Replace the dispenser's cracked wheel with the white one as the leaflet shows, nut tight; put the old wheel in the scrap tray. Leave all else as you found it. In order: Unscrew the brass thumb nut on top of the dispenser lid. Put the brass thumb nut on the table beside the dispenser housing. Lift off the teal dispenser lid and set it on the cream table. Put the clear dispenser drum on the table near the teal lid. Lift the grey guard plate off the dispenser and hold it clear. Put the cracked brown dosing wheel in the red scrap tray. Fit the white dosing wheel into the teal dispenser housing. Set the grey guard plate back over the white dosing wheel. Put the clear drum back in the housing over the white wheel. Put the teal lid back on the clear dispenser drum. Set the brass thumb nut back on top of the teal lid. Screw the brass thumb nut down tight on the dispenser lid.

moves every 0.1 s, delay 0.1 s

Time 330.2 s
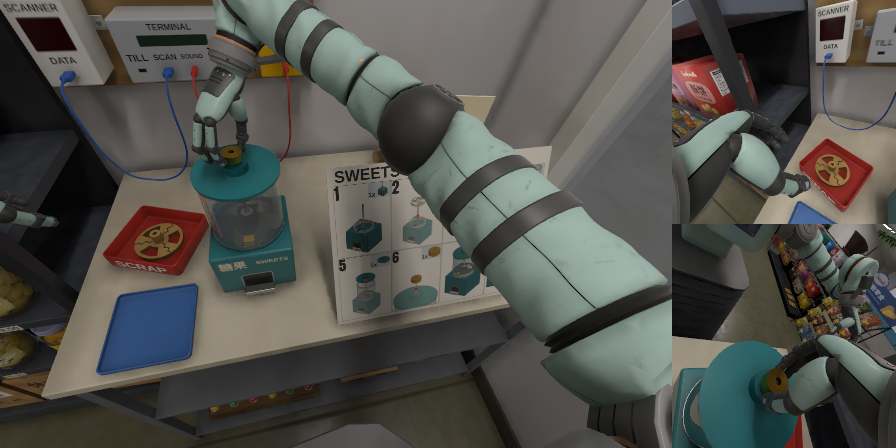C549 R463570347501600500444500417027t512519605i518558606m504559605e526543321 L408572315526582551590499456046t513490605i518432605m503431605e371558230 E481542

R502499499500505500500t501504499i500494498m500500499
R502499499500513500500t501510497i500490497m500498498
R502499499500524500500t502518495i499487496m500496498
R503499499500537500500t503519495i499487497m500495499
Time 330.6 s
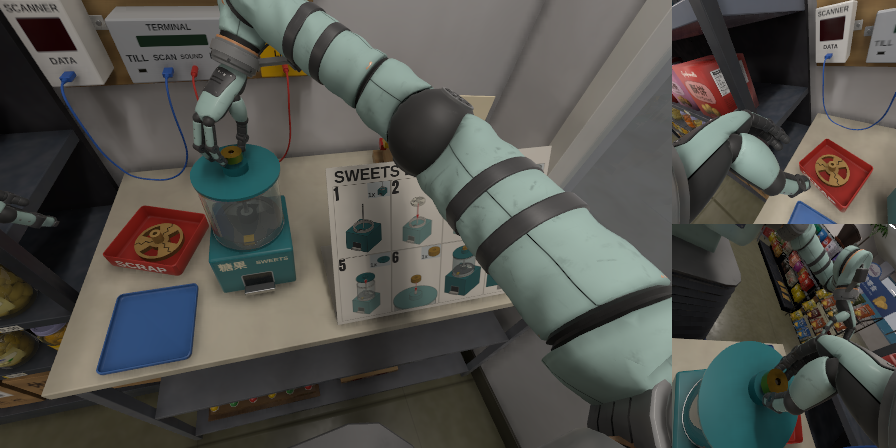C549 R463570347500600500435500424025t512519605i518557606m504556605e530545323 L408572315526582551590499456046t513490605i518432605m503431605e371558230 E481542

R503499499500547500500
R503498499500551500500i499486496
R502498499500551501500m500495498
R502499498501551501500e525490501
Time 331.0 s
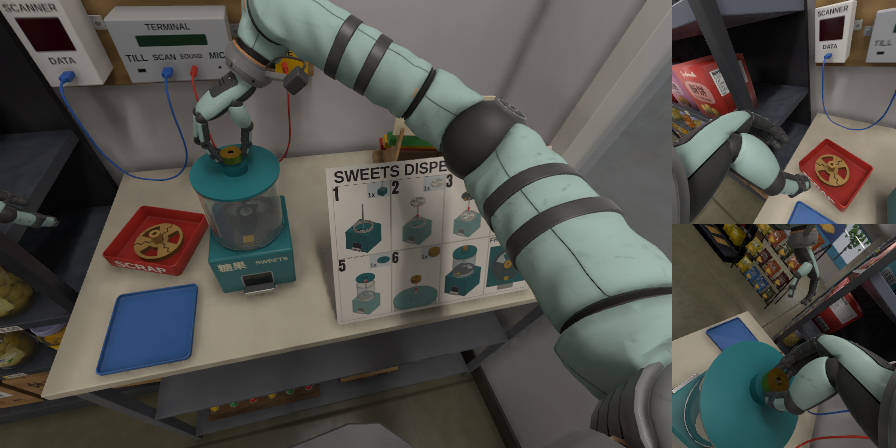C549 R463570347501600500402501479023t511521604i518557606m503556605e548548326 L408572315526582551590499456046t513490605i518432605m503431605e370558229 E481542

R502499498500552500500
R501499498500552500500
R501499498500552500500
R501499498500552500500
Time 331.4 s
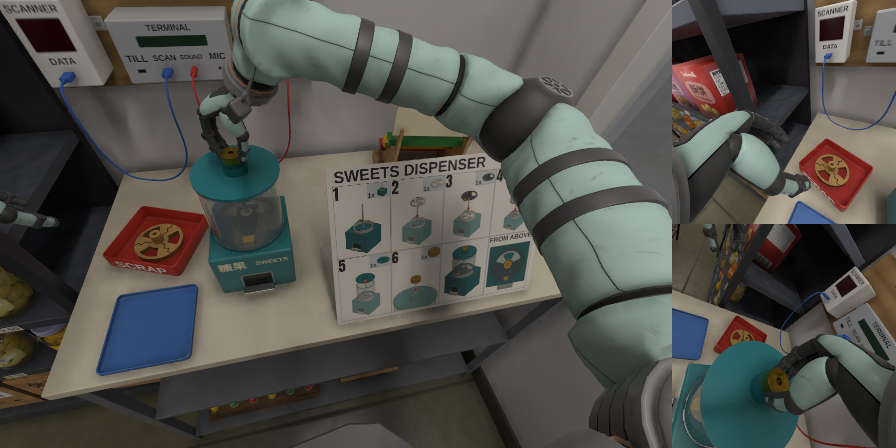C549 R463570347501600500416501554023t511521604i518557606m503555605e555541326 L408572315526582551590499456046t513490605i518432605m503431605e370559229 E481542

R501499498501552500500
R501499498501552500500
R501499498500552499500
R501499498500552499500
